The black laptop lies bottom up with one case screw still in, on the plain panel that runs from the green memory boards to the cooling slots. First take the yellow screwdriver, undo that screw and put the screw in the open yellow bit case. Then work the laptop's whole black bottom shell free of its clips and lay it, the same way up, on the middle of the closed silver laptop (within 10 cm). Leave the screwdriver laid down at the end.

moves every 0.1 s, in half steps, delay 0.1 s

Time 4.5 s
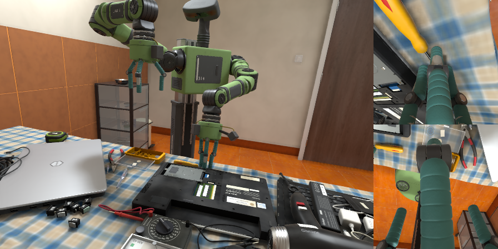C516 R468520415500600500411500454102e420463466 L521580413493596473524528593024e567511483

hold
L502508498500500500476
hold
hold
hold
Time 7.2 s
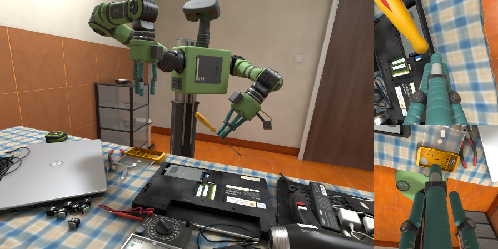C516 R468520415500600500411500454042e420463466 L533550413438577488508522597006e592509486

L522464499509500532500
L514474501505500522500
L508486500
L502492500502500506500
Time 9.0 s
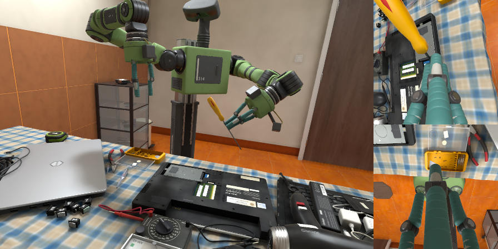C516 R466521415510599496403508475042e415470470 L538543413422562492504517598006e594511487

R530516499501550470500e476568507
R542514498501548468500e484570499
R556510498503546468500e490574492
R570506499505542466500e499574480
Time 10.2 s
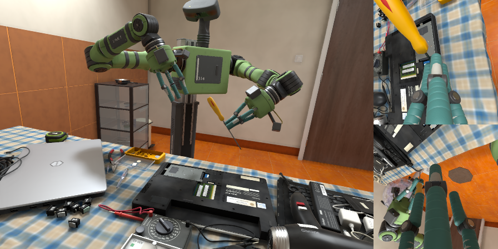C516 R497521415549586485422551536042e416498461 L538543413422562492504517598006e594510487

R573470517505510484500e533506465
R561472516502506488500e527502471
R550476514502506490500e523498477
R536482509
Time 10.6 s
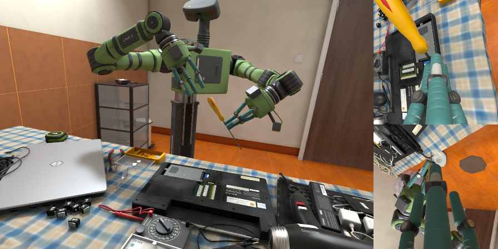C516 R510515418556581484429557542042e422499454 L538543413422562492504517598006e594510487

R522488507
hold
hold
hold
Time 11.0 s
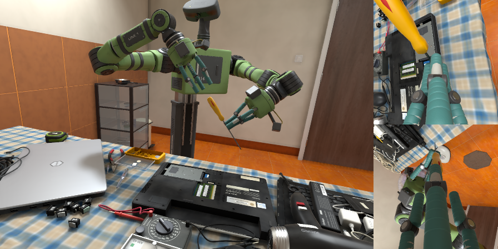C516 R514513419557580484431558543042e423499452 L538543413422562492504517598006e594510487

R504506498500500498500
R508514496500500496500
R516530495
R522544493500498494500
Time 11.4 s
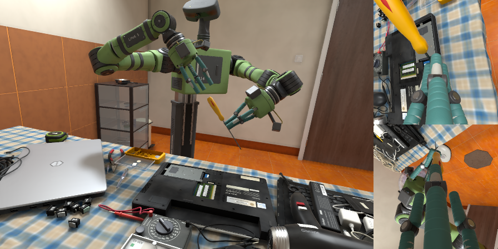C516 R514514419558580484432559543042e423500452 L538543413422562492504517598006e594510487

R532554489
R540560487498498496500
R547564486
R548566488
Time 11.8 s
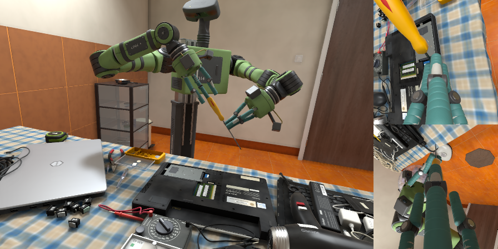C516 R519522417560578484433561543042e424502452 L538543413422562492504517598006e594510487

R548562488
R544558490
R538548489
R530540491
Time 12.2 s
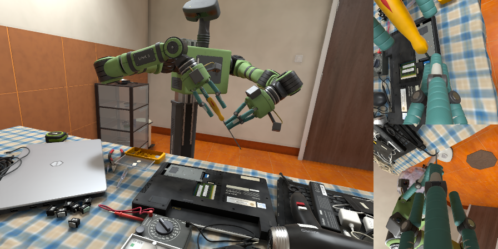C516 R527532415561578484433561542042e429507449 L538543413422562492504517598006e594510487

R522528495
R514518497
hold
hold
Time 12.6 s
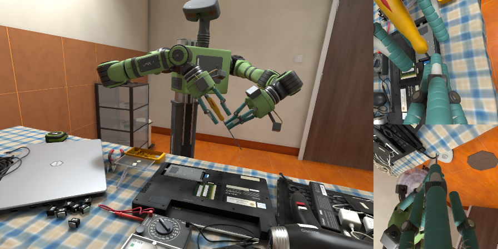C516 R530537414561578484433561542042e432511447 L538543413422562492504517598006e594510487

hold
hold
R500500500500500500460
R500500500500500500460
R500500500500500500463
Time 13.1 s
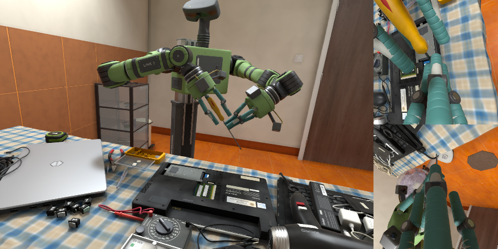C516 R531537414561578484433561542037e433511447 L538543413422562492504517598006e594510487

hold
hold
hold
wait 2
L500500500500500500518
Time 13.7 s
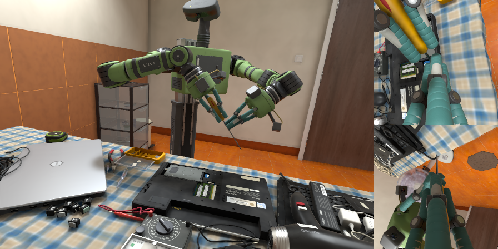C516 R530537414560578483433561542015e433511447 L538543413422562492504517598006e594510487

hold
hold
hold
hold
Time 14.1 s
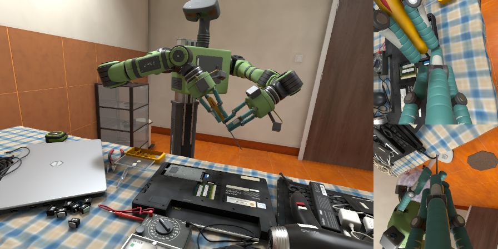C516 R531537414561578484433561542015e433511447 L538543413422562492504517598024e594510487

hold
L502498500
L508494502
L520484503
R500500500500502500500 L534474503
R496498498502506500500 L550460504
R492496492506514502500 L562450506
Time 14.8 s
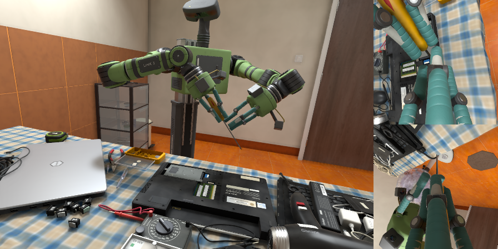C516 R531537414561578484433561542015e433511447 L540541414422562492504517598024e595510487

R487492485512526504500 L566446508
R479486477516538507500 L566448508
R473482471522552509500 L554456506
R467480465526560511500 L542466504
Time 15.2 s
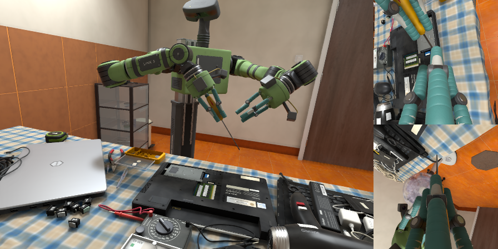C516 R529536412557580481437558552015e433510446 L549534415422562492504517598024e600506488

R466480459528568513500e525478479 L526478503
R464482453530570513500e535482475
R464484449530572513500e535478475
R466486447530572513500e543484474
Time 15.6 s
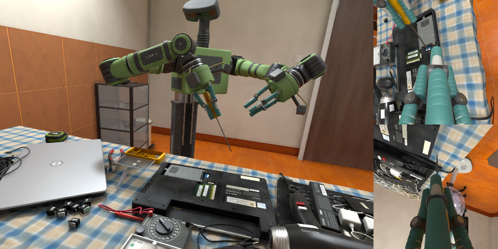C516 R524533406545586475456545578015e437508444 L555529415422562492504517598024e602503489

R464490443530572513500
R464494441530572513500 L500500500
R464500437530572513500
R464504433530572513500
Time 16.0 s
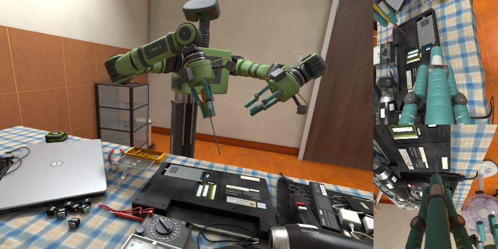C516 R518531398529593476488529595015e443505440 L555529415422562492504517598024e602503489

R461508428530572513500
R457512424530572513500
R453516420530572513500
R451522416528570513500
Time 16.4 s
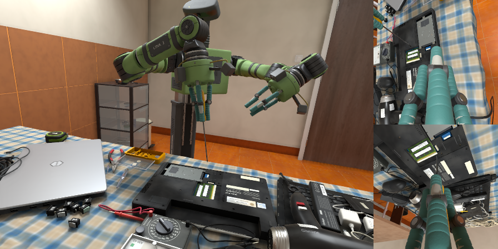C516 R512532387514598483524513596015e453503436 L555529415422562492504517598024e602503489

R451528418526566513500
R455534426522558513500
R462536441518544511500
R471534459512530506500
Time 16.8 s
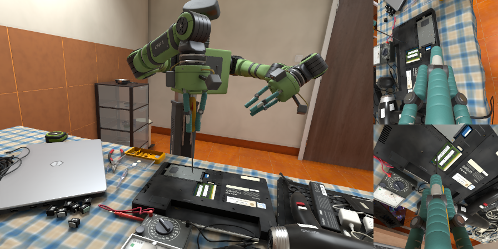C516 R505536374504600495557502582015e466499433 L555529415422562492504517598024e602503489

R483530473506518504500
R491522486
R496516494
hold
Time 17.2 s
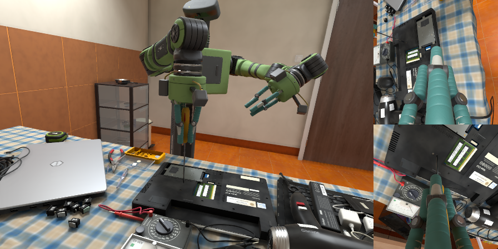C516 R501541369501600501568499574015e475496432 L555529415422562492504517598024e602503489

hold
hold
hold
R496504498
R494506496
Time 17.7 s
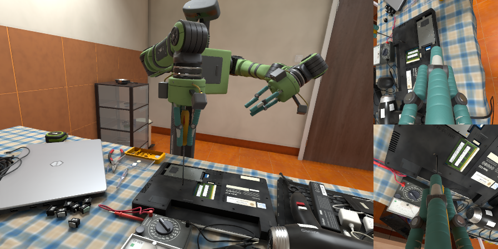C516 R501542369500600500568500574015e475497432 L555529415422562492504517598024e602503489

R492510494
R494510494
R496510496
hold
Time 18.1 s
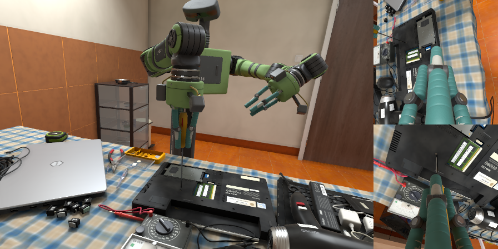C516 R500543368500600500568499574015e475497432 L555529415422562492504517598024e602503489

hold
R500502500
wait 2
R498502498
R498504498
hold
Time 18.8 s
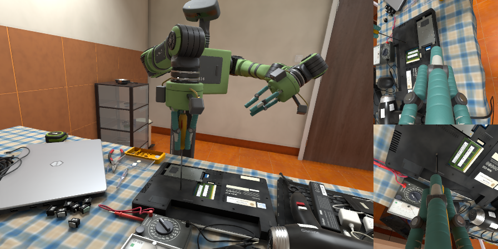C516 R500544367500600500568500574015e475497432 L555529415422562492504517598024e602503489

R500504500
R500508500
R498510502
R498514502
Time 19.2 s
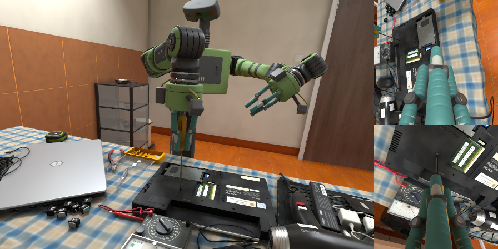C516 R500545367500600500568500574015e475498432 L555529415422562492504517598024e602503489

R498518502
R498518500
hold
hold
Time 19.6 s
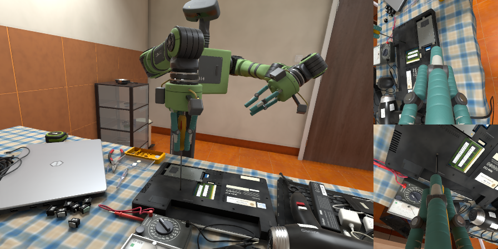C516 R500545368501600499567500574015e474498432 L555529416422562492504517598024e602503489

hold
hold
R496524500
R496532500
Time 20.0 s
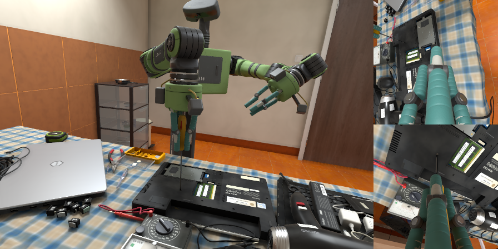C516 R500545368501600499567500574015e474498432 L555529416422562492504517598024e602503489

R494538500
R494544500
R494546500
R494550500
